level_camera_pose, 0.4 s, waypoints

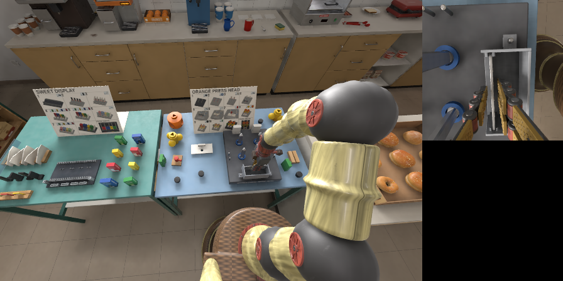R 247 846 363, 0 100 0, 7 0 -100, 18. Base. Camera 933, 0 84 54, 100 0 0
R562711341500600500507500400018 B500500500

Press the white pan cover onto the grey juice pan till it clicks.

R560701342500600500507500400032
